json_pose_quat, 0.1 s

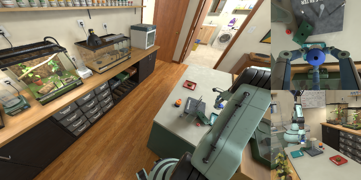R 173 -598 161, -1 1 -100, -9 -100 -1, 43, tips 0 -30 146, 25 15 146, -25 15 146. Base. Camera 47 177 739, 66 -29 -69, -41 -91 0
{"arm": {"position": [0.173, -0.598, 0.161], "rotation": [0.006, -0.999, 0.044, 0.004], "gripper": 0.043, "thumb": [0.000, -0.030, 0.146], "index": [0.025, 0.015, 0.146], "middle": [-0.025, 0.015, 0.146]}, "base": [0.000, 0.000, 0.000]}

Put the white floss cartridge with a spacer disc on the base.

{"arm": {"position": [0.220, -0.582, 0.171], "rotation": [0.007, -0.967, 0.253, 0.002], "gripper": 0.029, "thumb": [0.000, -0.021, 0.143], "index": [0.012, 0.007, 0.141], "middle": [-0.014, 0.008, 0.141]}}
